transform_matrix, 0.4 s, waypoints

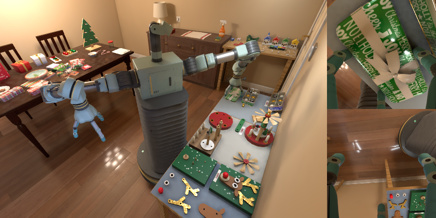R 304 -418 284, 0 0 -100, 0 100 0, 142, tips 0 -82 147, 71 41 147, -71 41 147. L -3 656 15, 0 1 -100, 86 50 1, 121, tips 0 72 147, 57 -34 148, -57 -34 148. Base. Camera 927 -237 849, -74 21 -64, 32 95 -6
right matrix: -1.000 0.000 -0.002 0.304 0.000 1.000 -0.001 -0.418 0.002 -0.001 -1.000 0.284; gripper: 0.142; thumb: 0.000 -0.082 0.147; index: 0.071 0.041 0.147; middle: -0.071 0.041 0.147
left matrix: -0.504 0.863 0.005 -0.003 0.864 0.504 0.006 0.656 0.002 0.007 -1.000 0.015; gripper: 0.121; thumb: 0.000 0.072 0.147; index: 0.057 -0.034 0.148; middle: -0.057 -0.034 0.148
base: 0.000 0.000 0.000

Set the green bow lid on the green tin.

left matrix: -0.504 0.864 0.005 -0.002 0.864 0.504 0.007 0.657 0.003 0.007 -1.000 0.027; gripper: 0.106; thumb: 0.000 0.064 0.148; index: 0.055 -0.028 0.148; middle: -0.055 -0.027 0.148
